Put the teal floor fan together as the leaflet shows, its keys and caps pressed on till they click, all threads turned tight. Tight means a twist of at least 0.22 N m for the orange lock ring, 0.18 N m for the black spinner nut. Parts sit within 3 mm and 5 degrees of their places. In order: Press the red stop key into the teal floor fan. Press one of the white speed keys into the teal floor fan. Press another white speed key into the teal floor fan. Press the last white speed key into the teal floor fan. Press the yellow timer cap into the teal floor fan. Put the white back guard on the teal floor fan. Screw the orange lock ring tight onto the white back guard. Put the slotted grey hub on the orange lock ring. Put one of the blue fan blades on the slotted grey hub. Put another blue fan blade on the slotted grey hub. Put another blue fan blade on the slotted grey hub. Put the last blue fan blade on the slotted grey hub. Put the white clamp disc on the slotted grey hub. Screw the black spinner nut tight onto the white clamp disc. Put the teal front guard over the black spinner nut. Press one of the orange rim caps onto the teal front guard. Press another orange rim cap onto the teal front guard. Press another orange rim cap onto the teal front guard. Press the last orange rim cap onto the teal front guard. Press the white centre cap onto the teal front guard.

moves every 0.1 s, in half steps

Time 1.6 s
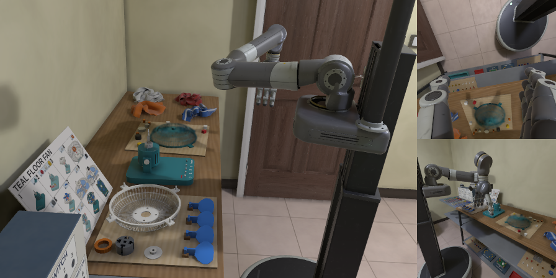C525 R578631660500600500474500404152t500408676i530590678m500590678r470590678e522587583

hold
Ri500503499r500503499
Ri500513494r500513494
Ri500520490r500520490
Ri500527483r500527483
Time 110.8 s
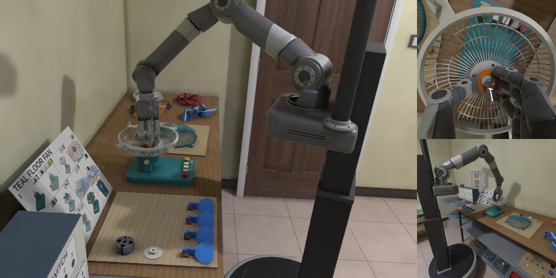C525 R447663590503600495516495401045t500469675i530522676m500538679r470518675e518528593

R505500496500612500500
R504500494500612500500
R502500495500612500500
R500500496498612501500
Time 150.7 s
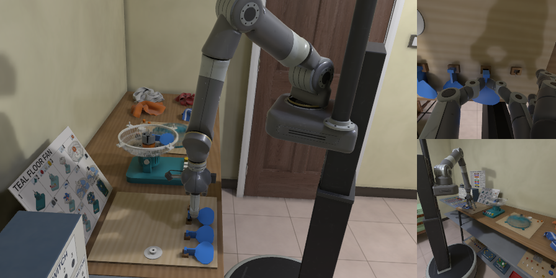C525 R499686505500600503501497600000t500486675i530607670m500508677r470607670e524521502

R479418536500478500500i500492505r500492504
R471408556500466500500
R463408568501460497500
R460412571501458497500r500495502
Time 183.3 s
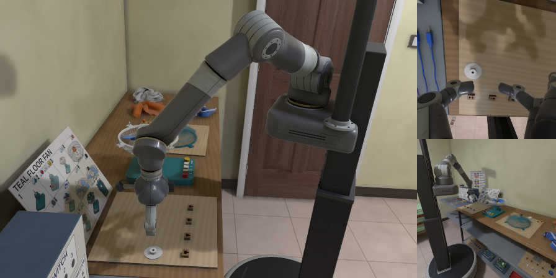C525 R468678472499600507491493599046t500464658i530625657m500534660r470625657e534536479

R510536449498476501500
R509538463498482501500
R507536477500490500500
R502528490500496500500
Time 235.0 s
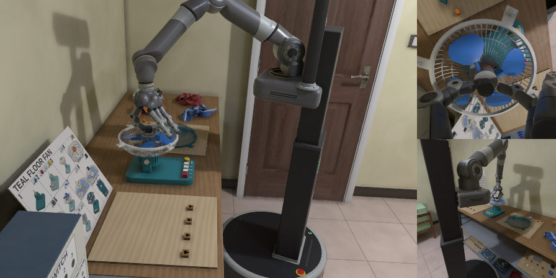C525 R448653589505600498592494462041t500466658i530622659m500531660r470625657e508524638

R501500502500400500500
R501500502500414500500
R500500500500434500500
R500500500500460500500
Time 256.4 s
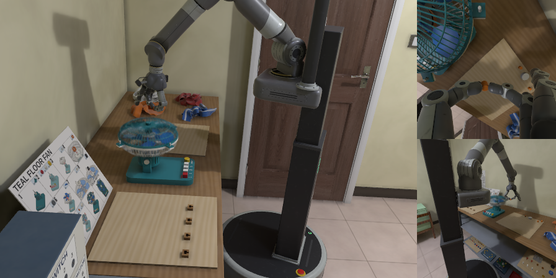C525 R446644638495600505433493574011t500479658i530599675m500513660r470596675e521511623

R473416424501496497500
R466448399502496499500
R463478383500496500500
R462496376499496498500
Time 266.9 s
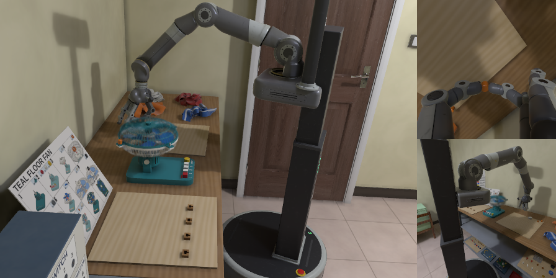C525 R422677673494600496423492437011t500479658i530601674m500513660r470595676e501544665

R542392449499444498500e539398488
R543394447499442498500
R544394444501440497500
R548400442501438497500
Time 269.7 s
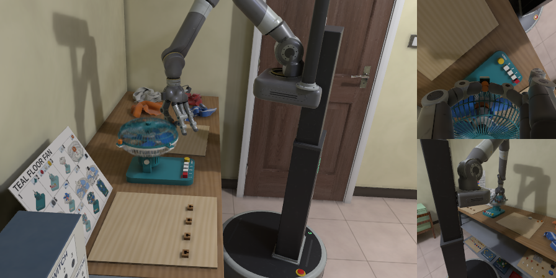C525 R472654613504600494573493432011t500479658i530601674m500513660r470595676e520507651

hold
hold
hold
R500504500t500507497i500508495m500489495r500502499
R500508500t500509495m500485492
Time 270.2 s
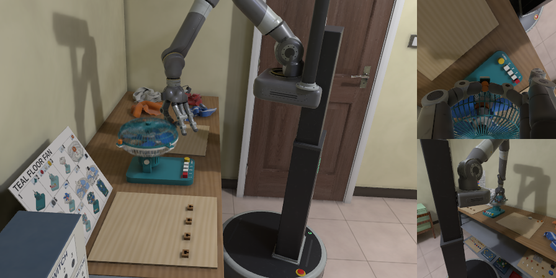C525 R472654613504600494573493432011t500479658i530602674m500513659r470595676e520508651

R500510500i500506496m500485492r500501500
R500508500t500510495m500485492r500499500
R501510502
R503512501m500484492
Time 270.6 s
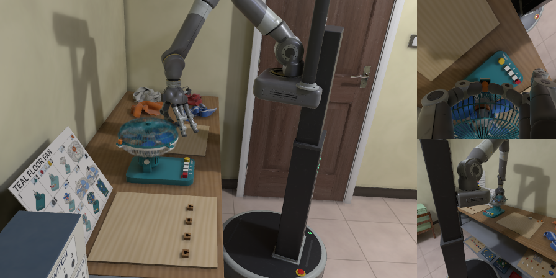C525 R472656613504600494573493432009t500480656i530604673m500513659r470595676e519509651

R502512499
hold
R501512502t500510496m500483492r500500501
hold
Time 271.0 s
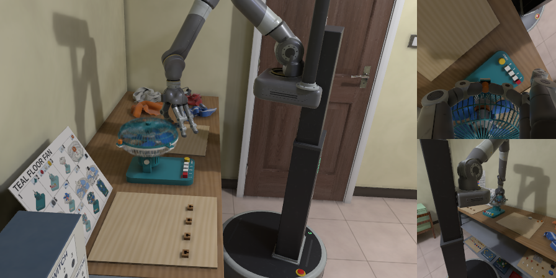C525 R472656613504600494573493431009t500480656i530604673m500513659r470595676e519509650

hold
R503510501t500507497i500503498m500486494
R503504501t500503499i500501499m500495498
R501488502t500499500i500501500m500500501r500500499
R499470507500502500500t500498500m500502500e518482500
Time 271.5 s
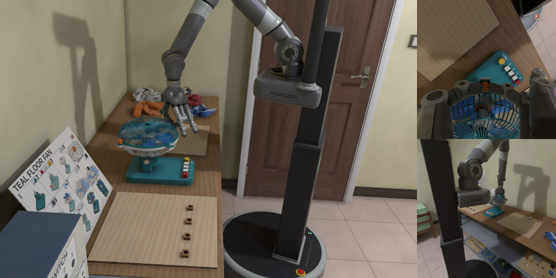C525 R472655613504600494573493432012t500479657i530602674m500514660r470594677e520508651

R488456530500512500500t500497500m500502499
R473452559500524500500t500496500i500501500m500503499r500501500
R457464588499534498500t500488501i500510493m500514500r500512494
R446478607499542498500t500488502i500511492m500515501r500517491
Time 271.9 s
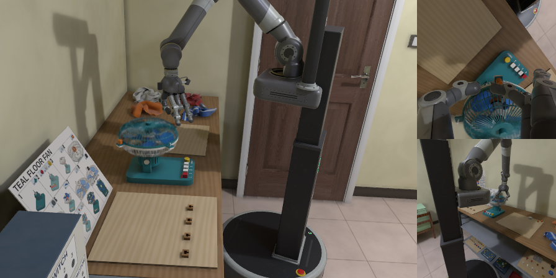C525 R467647622503600494563493423017t500476656i530605672m500517659r470596675e525504656

R443488615500546500500t500491502i500515488m500512501r500520488
R444490617500546500500t500496501i500514489r500518488
R446492616500548500500r500512491
R444500617501548502500i500506495r500507494
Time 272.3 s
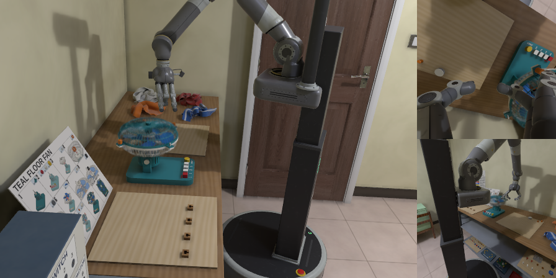C525 R453643651501600492528492404041t500466658i530617664m500531660r470622660e524507666

R445514614501548502500i500505496m500501500
R446528611501548502500i500505496r500504496
R448544606501548502500
R452560600501548502500i500504496
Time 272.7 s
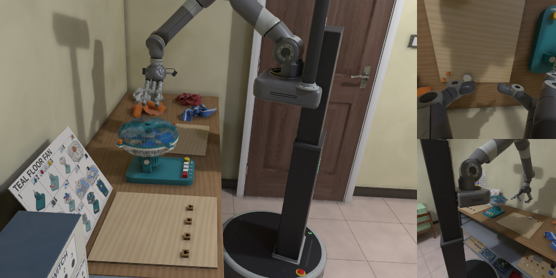C525 R441649676498600492490492401042t500466658i530621660m500531660r470621660e518517674

R455572596501548502500i500503497r500503497
R456576594501546502500i500503497
R455578592502546504500i500505496
R454580590502546504500r500503497
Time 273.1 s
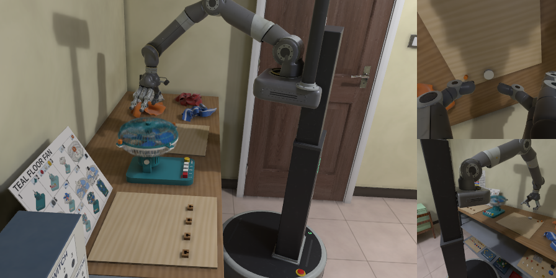C525 R431666697495600494455492411042t500466658i530622660m500532660r470620661e510536682

R456580589502546504500i500503497
R456578589504546503500r500503497
R460570579504540503500r500503497
R468558564502532504500r500503497
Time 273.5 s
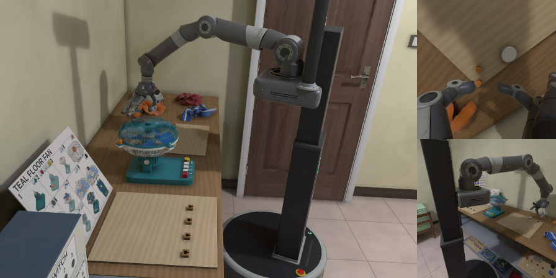C525 R422682717494600497427493432042t500466658i530625657m500532660r470618663e504562686

R476542547502524504500r500506494
R482528533501516502500
R490516516501508502500
hold
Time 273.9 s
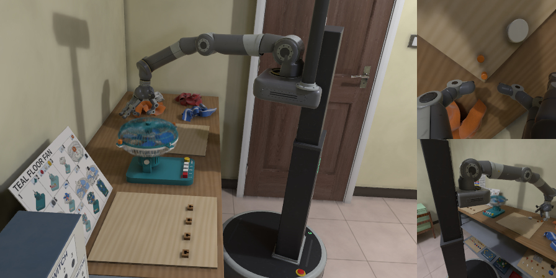C525 R418689725493600497419493442042t500466658i530625657m500532660r470619662e504579688

hold
hold
R503518496t500506500m500496500
R506536493t500513500m500488500
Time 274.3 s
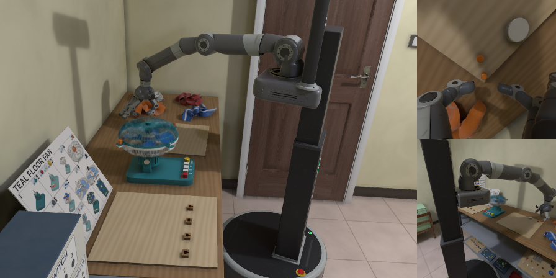C525 R418690724492600498419492442042t500466658i530625657m500531660r470619662e504580688

R506540495t500513500m500488500
R502532499503500501500t500510500m500488500
R500524500t500507500m500495500
R498512501t500506500m500495500
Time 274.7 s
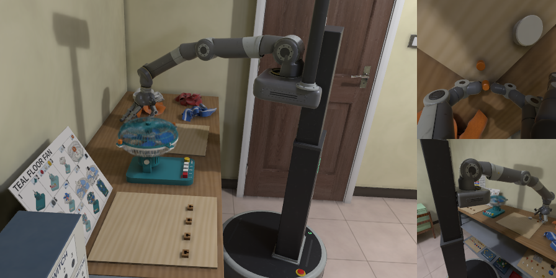C525 R419698724492600499419493442015t500480659i530625657m500517660r470619662e505585687

R500506500t500496499m500498499
Rt500496498i500496503m500495498r500504496
R500502500t500498497i500493506m500492496r500499500
Rt500501498i500493506m500494497r500496503
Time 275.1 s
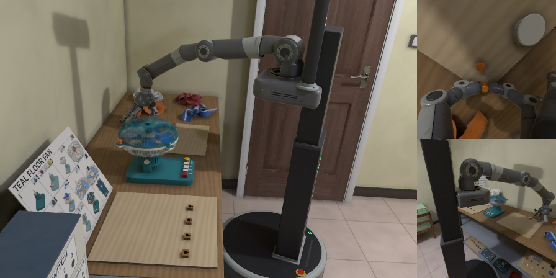C525 R419699724492600499419493442013t500478657i530621659m500514659r470617664e505586687

Rt500505498i500492506m500494498r500495504
Ri500492506r500496503
Ri500492506m500495499
Ri500492505m500494498r500498501
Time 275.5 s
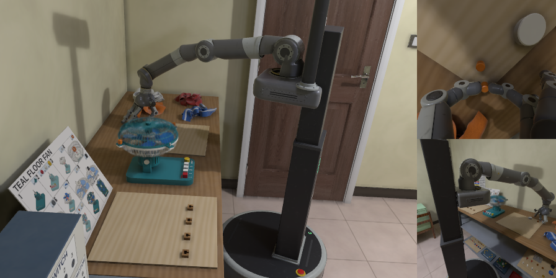C525 R419699724492600499419493442011t500479657i530612667m500513659r470610669e505586687

Ri500492505r500498501
Rt500505499i500492505r500498501
R500498500i500492505r500496502
R500486500i500493504r500495503
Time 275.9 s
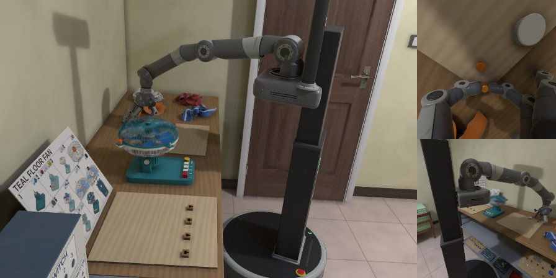C525 R419699724492600499419493442011t500479657i530602673m500513660r470606671e505586687

R500472500m500493497r500495503
R503452492t500504498r500495502
R509436481
R513424461499498498500i500498500r500497501
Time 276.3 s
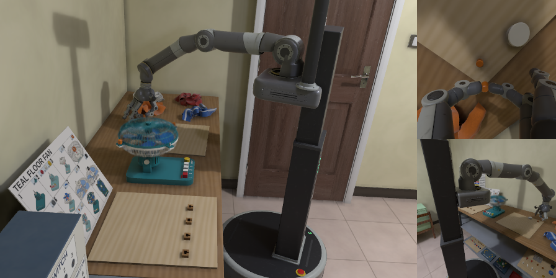C525 R419689722491600499419492442011t500479658i530598675m500513660r470600674e504571687

R520424444499496498500r500495502
R523424432i500498501
R527420421499498498500e510386456
R528418414499496498500e516392449
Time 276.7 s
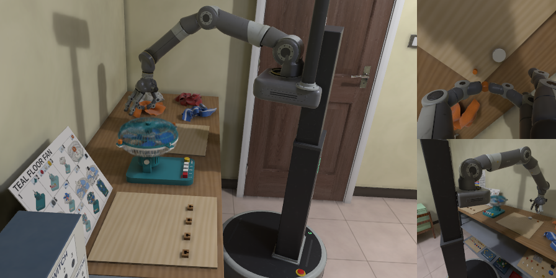C525 R424672707491600499420492440011t500479658i530596676m500513660r470595676e505545680

R529418411499496498500
R529418411499496498500
R527416412
R529418411498498496500
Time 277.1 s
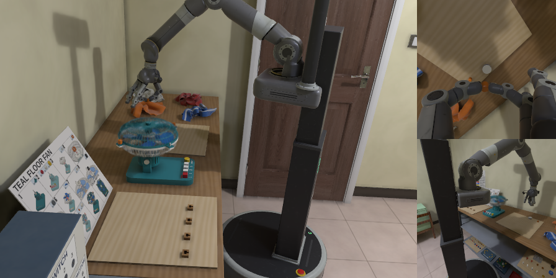C525 R431653688491600499422492438011t500479658i530595676m500513660r470595676e512523669

R527418412498496496500
R529422411499496498500
R531426406499496498500
R533436401
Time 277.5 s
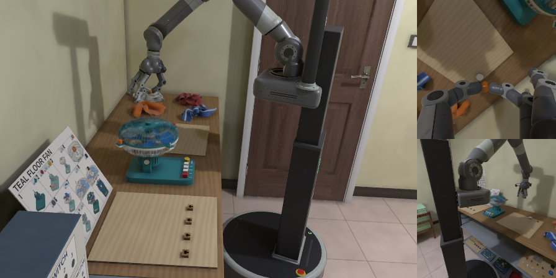C525 R437636667491600498424492436011t500479658i530595676m500513660r470595676e522507658

R532450394501496497500
R534466389501496497500
R537480386499496498500
R538490383499496498500
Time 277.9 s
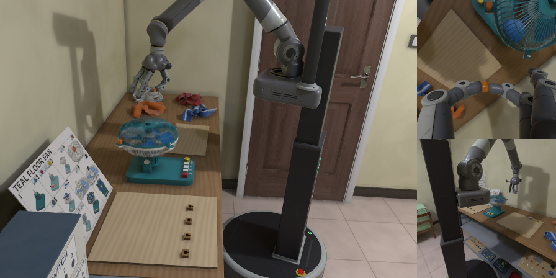C525 R445628643491600498426492434011t500479658i530595676m500513660r470595676e530498647

R538496383499496498500
R538500383499496498500
R538500383499496498500
R541502384499496498500
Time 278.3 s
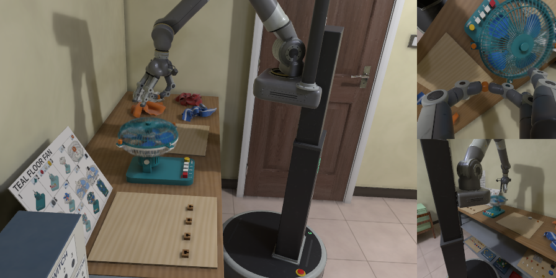C525 R454627617492600498427493432011t500479658i530595676m500513660r470595676e534496636

R539504385500496500500
R539510385500496500500e513502443
R539522385498496501500
R537536390498496501500
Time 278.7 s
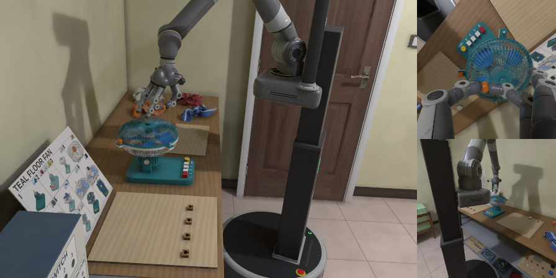C525 R463630591492600498429493430011t500479658i530595676m500513660r470595676e536496624

R535548395500496500500
R531554406500496500500t500504499i500499500m500492496
R525552422498496501500
R521544441
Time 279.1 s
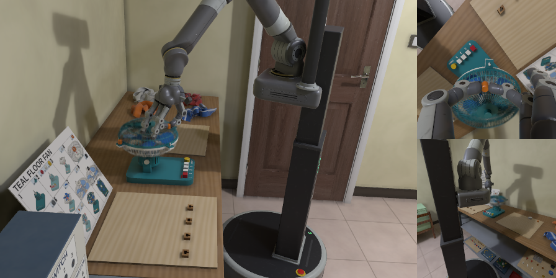C525 R470641570492600498431493428011t500479658i530594677m500513660r470595676e534503611

R514530460498498501500
R509518476
hold
hold
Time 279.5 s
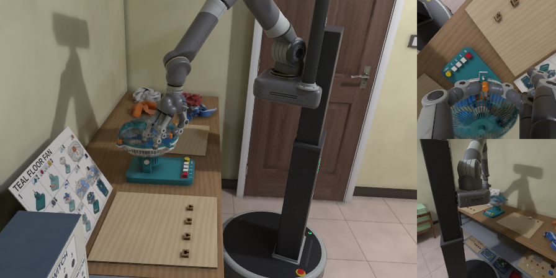C525 R472646564492600497432493427011t500479658i530594677m500513660r470595676e533506607

hold
hold
R501516502502500499500
R502530504504500498500
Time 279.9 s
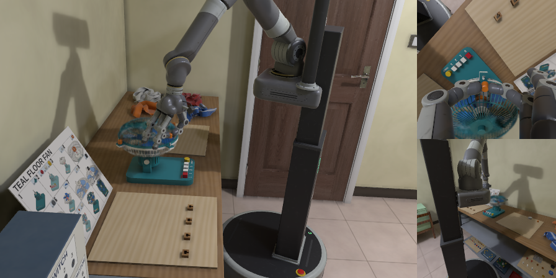C525 R472646564492600497432492427011t500479658i530594677m500513660r470595676e532507606

R499530503
R500520500
R501514502
R501510502
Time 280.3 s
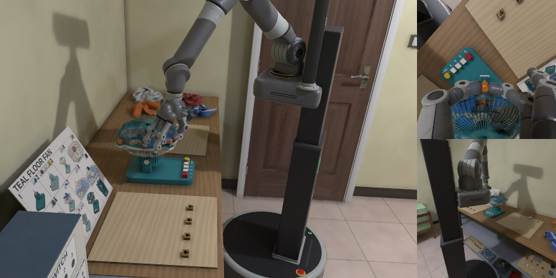C525 R472652564493600499432494427011t500479658i530594677m500513660r470595676e530510605

R500510500
R500508500
hold
R501500502
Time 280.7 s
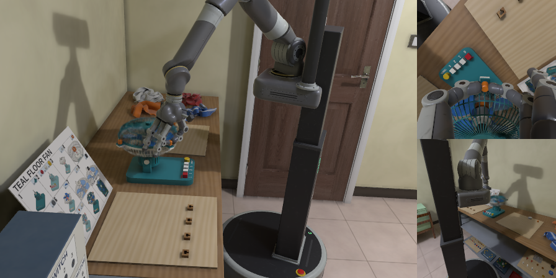C525 R472654564493600499432494427011t500479658i530594677m500513660r470595676e530511604

hold
R500500500
Rt500505497i500501499m500491495
R500504500t500507496i500502499m500487493r500501500
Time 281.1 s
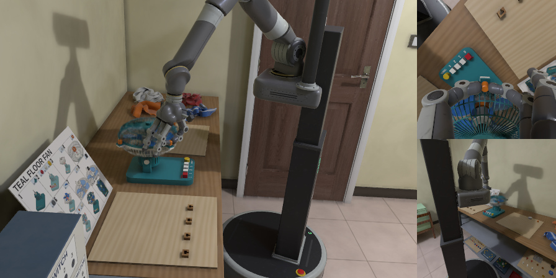C525 R472654564493600499432494427011t500479658i530594676m500513660r470595676e530511604

R500508500t500508496i500501500m500487492
R500510500t500509496m500486492r500499500
R500508500
R501510502i500499500m500486492
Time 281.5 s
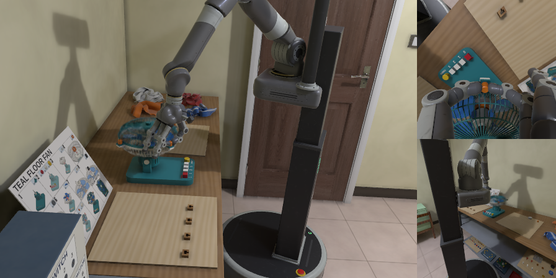C525 R472655564493600499432494427009t500480657i530596676m500512659r470594676e529512604

R501512502t500509496m500485492
R500512500502500499500m500484492
R501512502t500510496
Rm500483491
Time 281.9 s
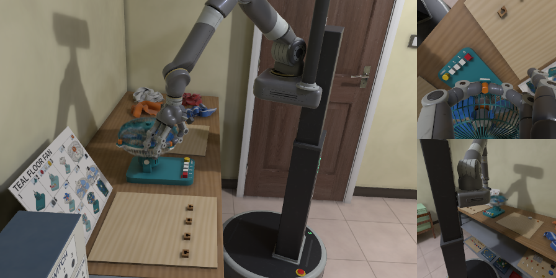C525 R472656564493600499432495427009t500480656i530595676m500512658r470594676e529513603

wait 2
Rt500505499m500491496
R501506502t500501500m500499500
R501490502t500498500m500501500
R498470505t500497500m500502500
R494448525500502500500t500496500m500502499
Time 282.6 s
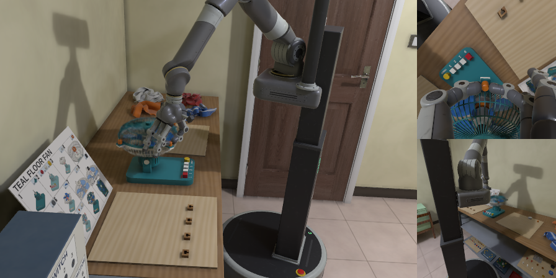C525 R472653565493600499432495427013t500478657i530595676m500515659r470594676e530511604

R488432550500506500500t500492500i500509496m500509500r500509496
R477432577498508501500t500487501i500517491m500516501r500516491
R470440596499510498500t500491501i500517490r500517491
R467448608499512498500i500516489r500516490
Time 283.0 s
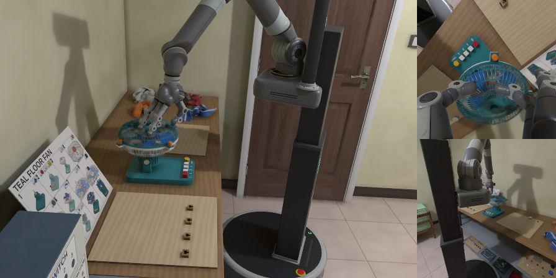C525 R467639581492600499428494431036t500468657i530609669m500528660r470608669e534501616

R467458613499512498500t500498501i500514490r500513491
R468476616499512498500t500499500i500511492r500511492
R467494617499514498500i500506495m500501500r500507494
R464518616500514500500
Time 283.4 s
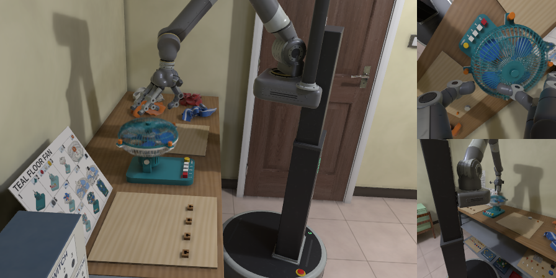C525 R461633603493600498422493437041t500466658i530623658m500531660r470623659e534497630

R465536614502512499500i500502498r500502498
R468550610499512498500r500505496
R467556608500512500500e456534538
R469558607500512500500r500503497e458538537
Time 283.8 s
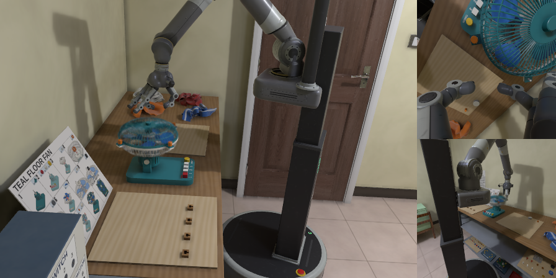C525 R452643631494600499416494446042t500466657i530623659m500532660r470624658e525503639

R470556605498512501500
R470556607499512503500
R469556609501512502500
R469556607500512500500
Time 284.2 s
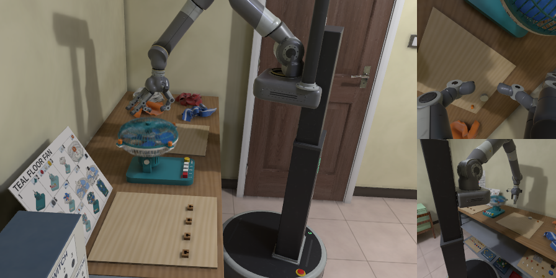C525 R445656655494600499411494454042t500466657i530623659m500532660r470625657e515513651

R468556606498510501500
R469556607499512503500
R470556607501512502500
R470556605501512502500
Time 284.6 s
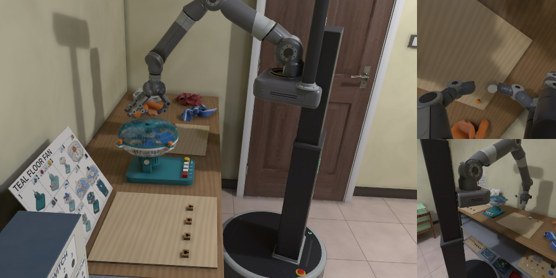C525 R438669679494600499408494462042t500466657i530623659m500532660r470625657e508528664

R468556606499512503500
R469556607499512503500
R470556605499510503500
R473548592501510502500
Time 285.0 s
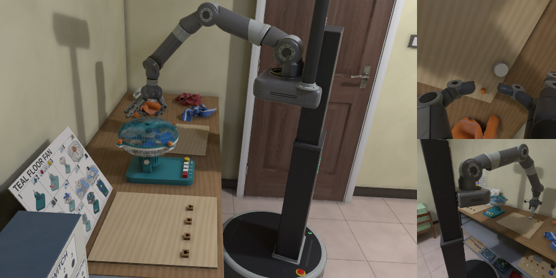C525 R431682703494600498405494471042t500466657i530623659m500532660r470625657e504546678

R477540577501508502500
R483528554501506502500
R488520536501504502500
R492508517
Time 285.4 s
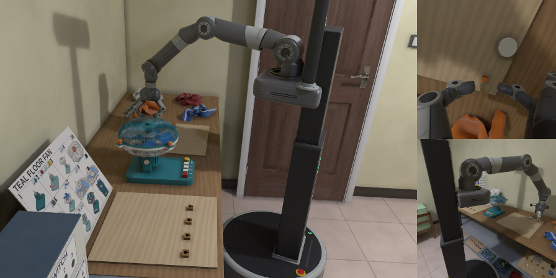C525 R427689716494600498403494475042t500466657i530623659m500532660r470625657e503560684

R498502505
hold
hold
R499518498t500505500i500502498m500496500
